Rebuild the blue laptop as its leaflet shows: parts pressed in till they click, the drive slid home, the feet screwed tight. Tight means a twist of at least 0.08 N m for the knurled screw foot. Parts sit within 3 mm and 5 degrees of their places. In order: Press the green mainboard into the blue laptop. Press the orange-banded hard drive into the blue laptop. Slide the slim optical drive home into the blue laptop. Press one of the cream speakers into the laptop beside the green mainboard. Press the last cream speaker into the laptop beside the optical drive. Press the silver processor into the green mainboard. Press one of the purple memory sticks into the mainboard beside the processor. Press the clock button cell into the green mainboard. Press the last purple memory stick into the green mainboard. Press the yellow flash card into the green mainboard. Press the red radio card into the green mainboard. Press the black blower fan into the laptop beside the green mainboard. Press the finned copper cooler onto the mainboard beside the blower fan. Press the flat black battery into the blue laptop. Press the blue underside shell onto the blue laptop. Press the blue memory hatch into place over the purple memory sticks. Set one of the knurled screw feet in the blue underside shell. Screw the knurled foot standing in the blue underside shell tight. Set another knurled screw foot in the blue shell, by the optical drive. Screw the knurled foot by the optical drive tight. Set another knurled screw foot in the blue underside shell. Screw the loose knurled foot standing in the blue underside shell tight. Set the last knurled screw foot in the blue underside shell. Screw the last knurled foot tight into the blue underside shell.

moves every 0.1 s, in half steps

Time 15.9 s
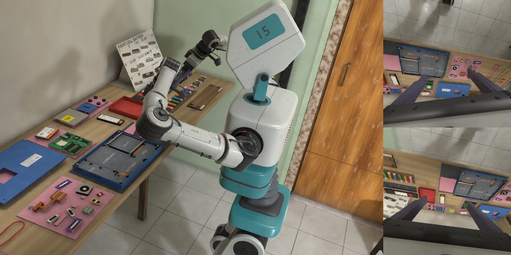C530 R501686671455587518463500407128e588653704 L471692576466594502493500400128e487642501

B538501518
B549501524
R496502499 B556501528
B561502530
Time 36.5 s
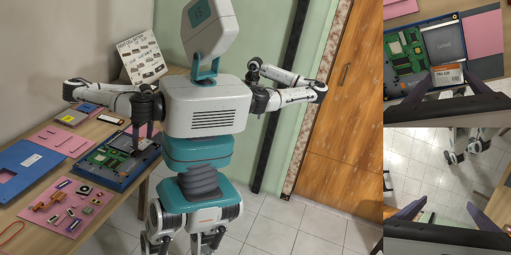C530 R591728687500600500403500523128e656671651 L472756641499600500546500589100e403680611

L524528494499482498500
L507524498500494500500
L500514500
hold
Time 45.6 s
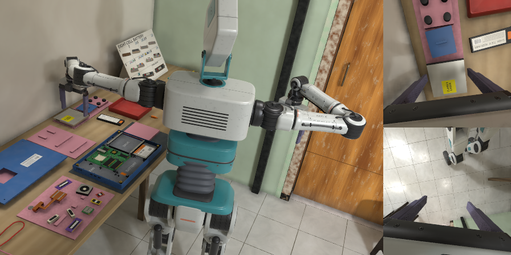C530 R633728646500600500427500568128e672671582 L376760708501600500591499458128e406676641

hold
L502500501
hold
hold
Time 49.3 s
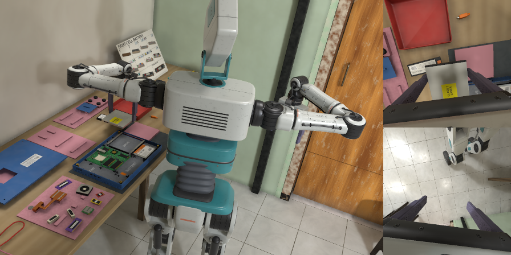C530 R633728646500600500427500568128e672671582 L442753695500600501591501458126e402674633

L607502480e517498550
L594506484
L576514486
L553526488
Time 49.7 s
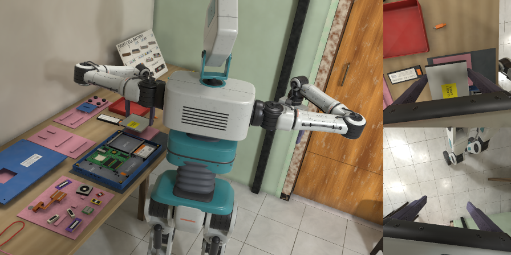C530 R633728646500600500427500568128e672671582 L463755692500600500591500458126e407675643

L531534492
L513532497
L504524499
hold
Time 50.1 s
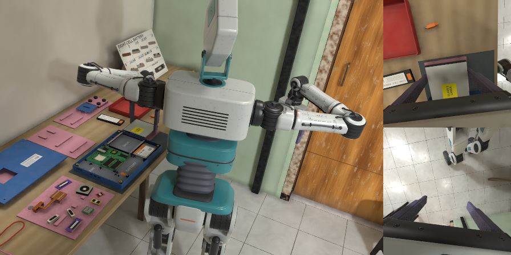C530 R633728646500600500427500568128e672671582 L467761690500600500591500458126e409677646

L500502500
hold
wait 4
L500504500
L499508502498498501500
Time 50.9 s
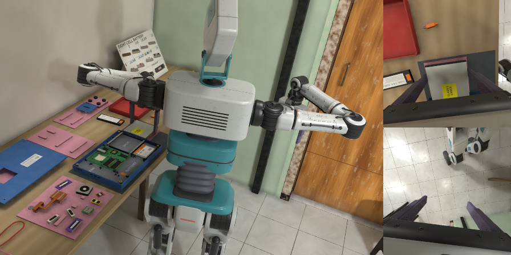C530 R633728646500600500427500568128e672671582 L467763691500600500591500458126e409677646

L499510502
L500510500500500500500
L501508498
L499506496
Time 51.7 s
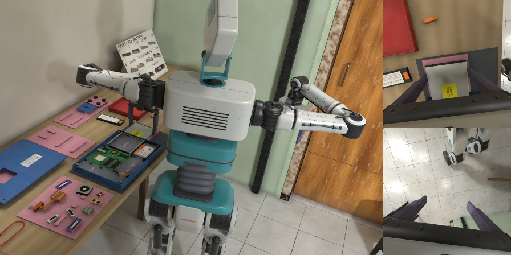C530 R633728646500600500427500568128e672671582 L466765688500600500591500459126e408678645

L494502484
L496500491
L497500495
L499500498
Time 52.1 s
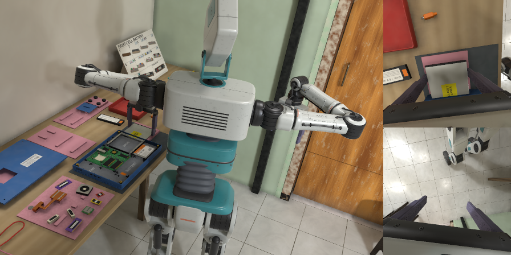C530 R633728646500600500427500568128e672671582 L465765686500600500591500459126e407677643

hold
hold
L497500489
L490500476
L485500465
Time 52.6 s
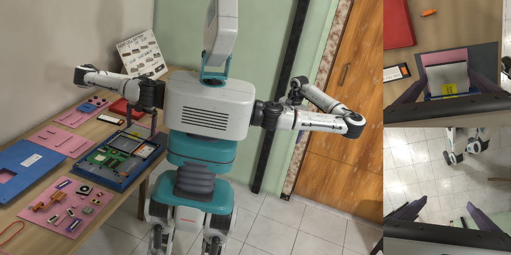C530 R633728646500600500427500568128e672671582 L464765683500600500591500459126e406677641

L482502460
L482502460
L485502465
L489502472
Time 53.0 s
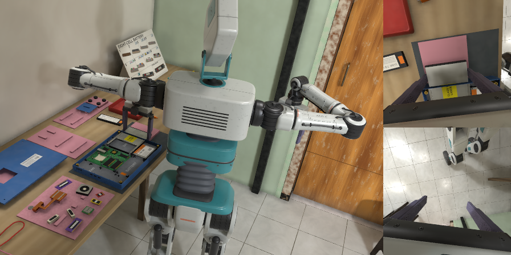C530 R633728646500600500427500568128e672671582 L460765675500600500591500459126e402676633

L493502481
L496502491
L499502498500500500515
hold
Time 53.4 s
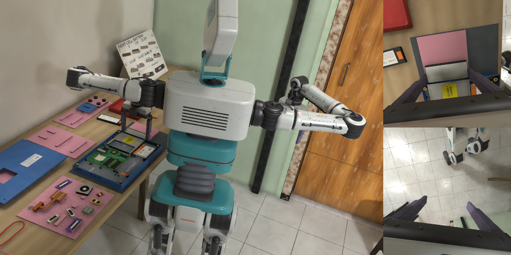C530 R633728646500600500427500568128e672671582 L459765673500600500591500459126e401675630

L500500500
L500492500
L499484502498500499500
L505480512496500501500
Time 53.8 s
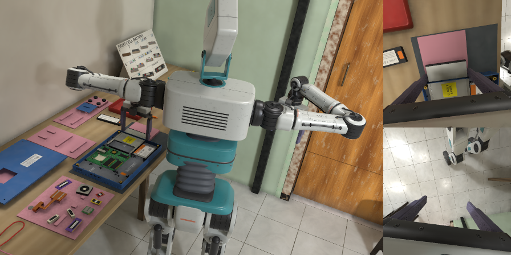C530 R633728646500600500427500568128e672671582 L459763673500600499591500459128e401675630

L510484524491500504460
L517490538488500505460
L520496547488500505460
L520500547493500504460e529502562
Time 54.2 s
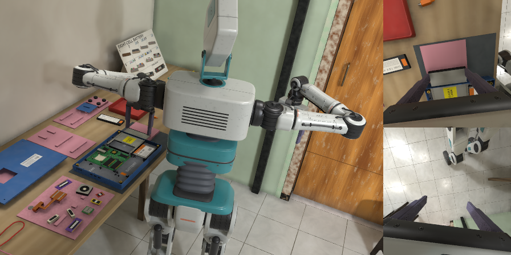C530 R633728646500600500427500568128e672671582 L462761680496600492591500459101e406677642

L519504543498500501460
L513512528500500500460
L505518512502500501460
L499518502502500501476
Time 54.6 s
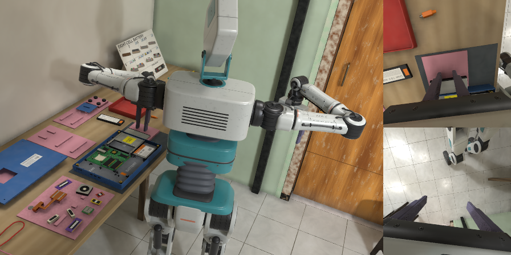C530 R633728646500600500427500568128e672671582 L465763686495599490591500459024e410677649

L499514498
L496508491
L491502481
L486500469
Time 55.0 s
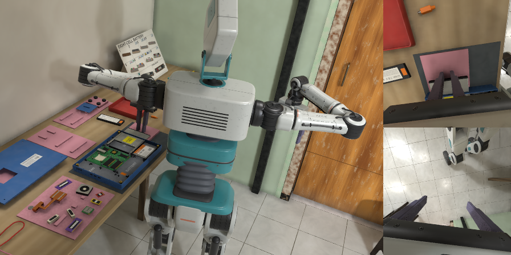C530 R633728646500600500427500568128e672671582 L464765684496599491591500459021e409678647

L483500462
L482500460
L483500462
L486500467
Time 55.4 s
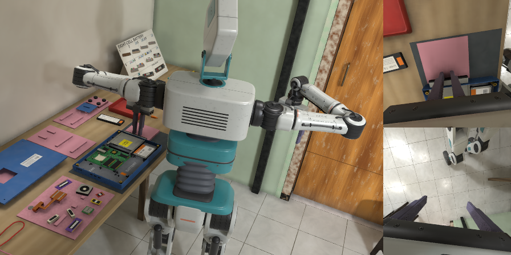C530 R633728646500600500427500568128e672671582 L460765676496600491591500459021e405677639

L490500475
L492500483
L494500490
L496500493
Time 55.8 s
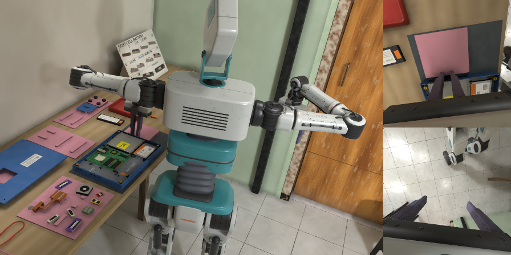C530 R633728646500600500427500568128e672671582 L459765672496600491591500459021e403676636

hold
hold
L501500502
L502496507
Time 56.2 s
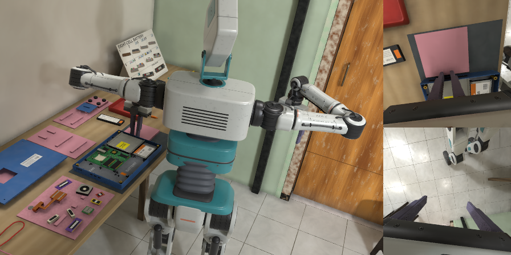C530 R633728646500600500427500568128e672671582 L459765672496599491591500459021e403676636

L504482509
L502466507
L503446503
L501428502
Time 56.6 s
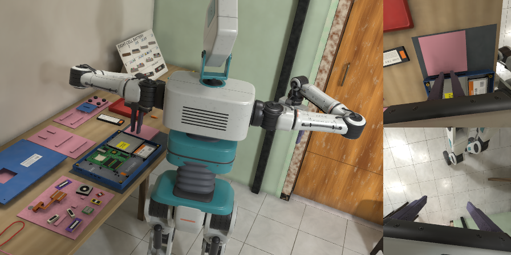C530 R633728646500600500427500568128e672671582 L459758673496599491591500459021e403675635

L499410502
L499398502500498500500
L500400500501498498500
L498410501502496499500
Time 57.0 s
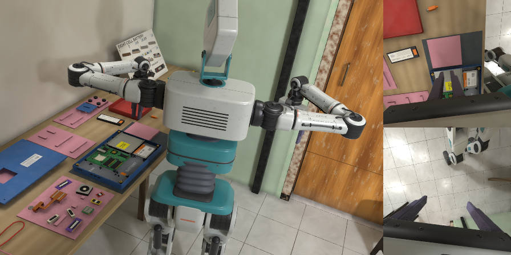C530 R633728646500600500427500568128e672671582 L459737674497600492591500459021e402672633

L496432505507494496500
L495456509512490495500
L496486507509492496500
L496510505507496498500
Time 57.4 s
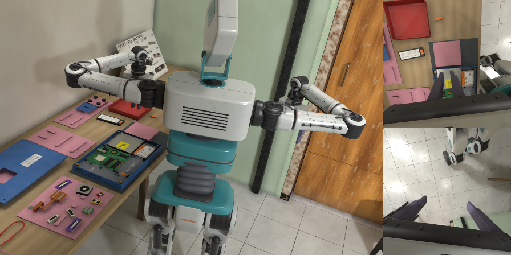C530 R633728646500600500427500568128e672671582 L458726675500600499594500465021e401671629

L498512501502498499500
L500504500
hold
hold
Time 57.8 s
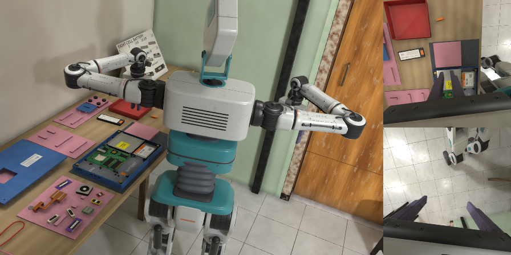C530 R633728646500600500427500568128e672671582 L458728675500600500594500465021e401671627

hold
B501500505
B502500512
B503500521
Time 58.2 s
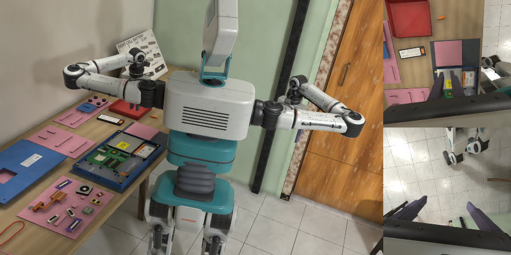C530 R632728649500600500425500566128e672671585 L456728674500600500595500468021e400671626

B504500530
L498500499 B505500538
R499500502 B506500545
B506501553
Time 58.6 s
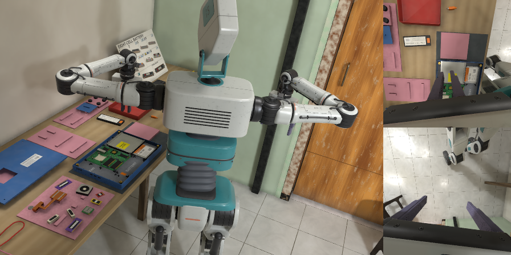C530 R623728663500600500418500557128e672671603 L446728666500600500598500480021e397671612

B507501559
R498500499 B508500565
B509500570
L501500498 B510501574
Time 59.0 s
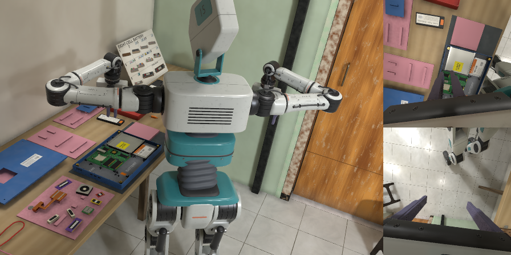C530 R606728684500600500408500539128e666671633 L432728650500600500600500500021e394671588

L499502498500498500500 B511501576
B511501579
R499500502 L500500500 B510501581
B510501581
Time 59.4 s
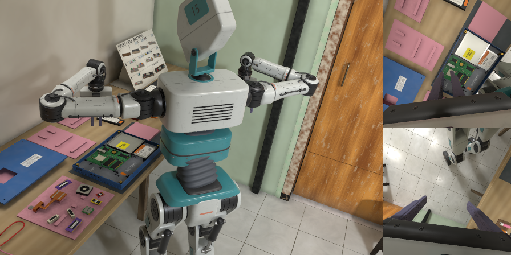C530 R580728703500600500401500515128e650671668 L419728628500600501597500525021e398671559

B510500580
B510500579
B510501576
B510501573
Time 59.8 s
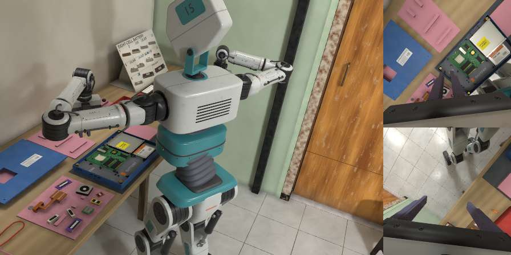C530 R551728715500600500400500491128e627671699 L412728604500600501588500547021e408671532

B509501569
B508500563
R502500499 B508500557
B507500551
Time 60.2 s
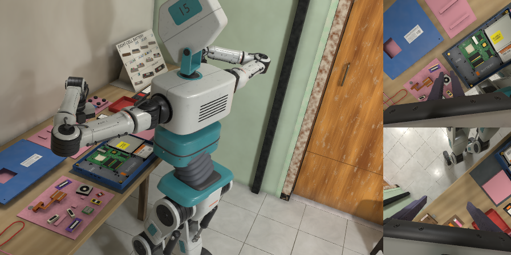C530 R527728720500600500404500473128e604671719 L411728585500600501578500563021e421671512

L499500502 B506500544
B504500536
B503500528
R502500501 B503500519
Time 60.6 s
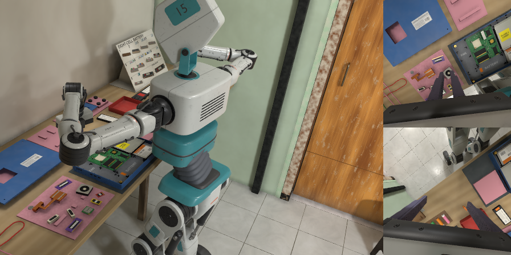C530 R513728720500600500407500463128e588671728 L412728574500600501571500571021e431671502

B502500510
R502500501 L499500502500502500500 B498500507
B489500517
R501498498 B479500534
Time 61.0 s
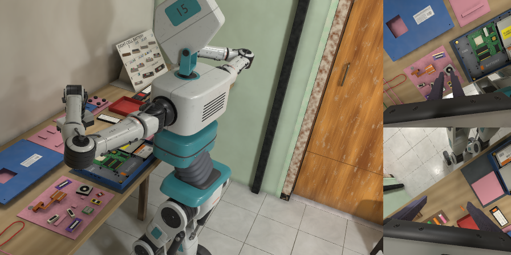C530 R510728718500600500409500459128e585671729 L416728568500600500568500573021e435671498

B472499548
L503500497 B470499551
B474499543
B484499526
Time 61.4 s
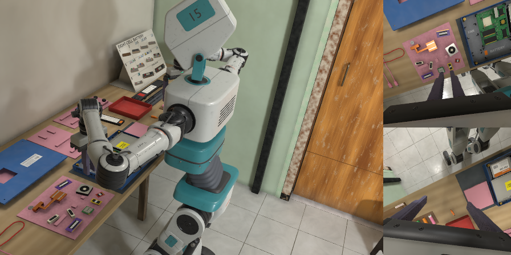C530 R505728709500600500415500447128e577671730 L433728547500600501557499582021e462671480

hold
L495500505
R499502502
hold
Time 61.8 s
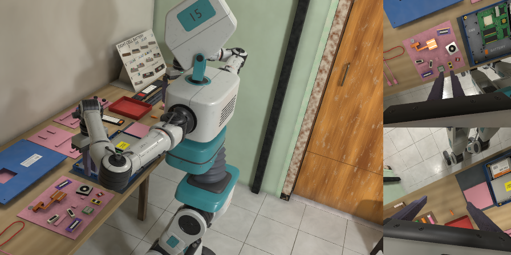C530 R505728709500600500416500446128e576671730 L432728547500600501557500582021e465671479

L502500499
hold
hold
L490500491500506500500
L479500480500512500506
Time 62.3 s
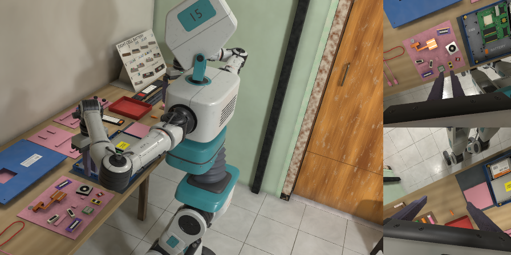C530 R505728709500600500416500446128e576671730 L432728546500600501558500581021e465671479

L466500466500518500500
L456504455500522500500
L450528449500524500500
L451554451500526500500
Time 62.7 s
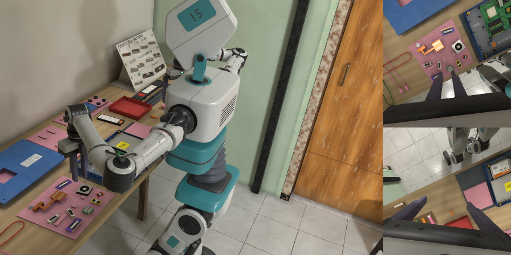C530 R505728709500600500416500446128e576671730 L423731537501600501570499571027e468671477

L464576465499520502500
L479586480499510502500
L488582491499504502500
L495572496499504502500
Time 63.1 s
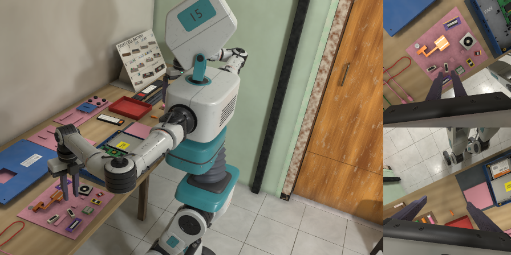C530 R505728709500600500416500446128e577671730 L417748531501600501577499564027e468672477

L498558499
L500546500
L500534500
L500522500
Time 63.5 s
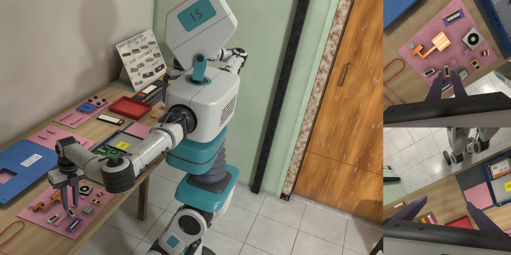C530 R505728709500600500416500446128e576671730 L417759531500600501578499563027e467673478

L500510500
hold
hold
L500500500
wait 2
L499506502
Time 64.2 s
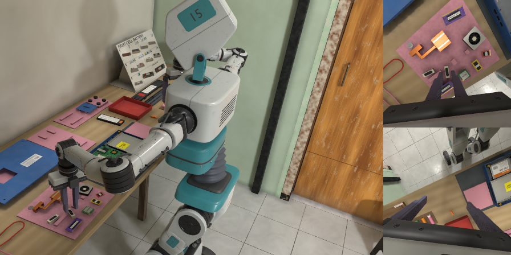C530 R505728709500600500416500446128e576671730 L417760531500600501578500563027e467673478

L499512504500498500500
L499516502
L500518500
L501516498
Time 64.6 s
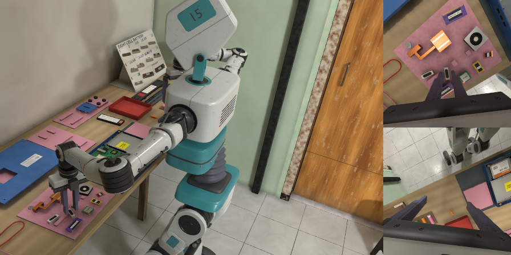C530 R505728709500600500416500446128e576671730 L417763532500600501577499563027e465674478

L498512499
L498508499
L500504500500500500474
hold
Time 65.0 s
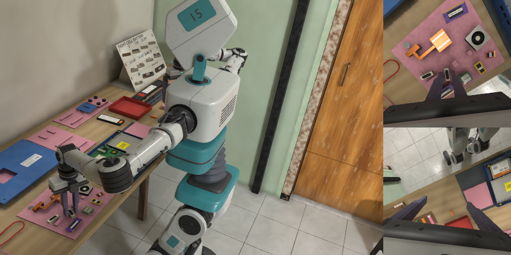C530 R505728709500600500416500446128e576671730 L417765532500600501577500563027e465674479

hold
hold
hold
hold
L500498500
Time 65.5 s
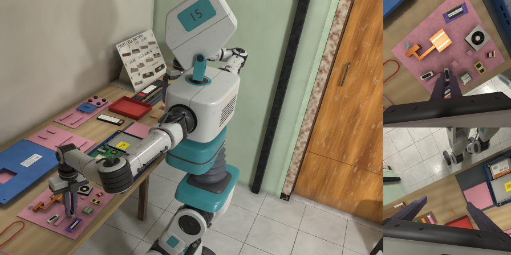C530 R505728709500600500416500446128e576671730 L417765532500600501577500563013e465674479

L500486500
L499468502
L502448507500504500500
L510438517500512500500
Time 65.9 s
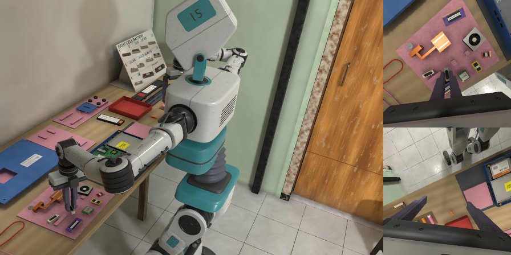C530 R505728709500600500416500446128e576671730 L417759532500600501578500562013e466673478

L528454549498528499500
L546474583498546499500
L553490602501558498500
L556498605501560498500e437508541
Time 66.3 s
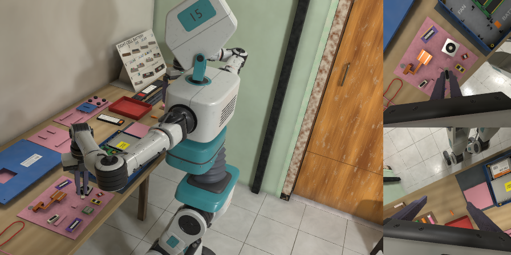C530 R505728709500600500416500446128e576671730 L425751548500600500594500535013e460675482

L556500605501560498500e428504553
L556500605502560499500e426508567
L556500600502556499500e430518572
L551500595502552499500e435518580
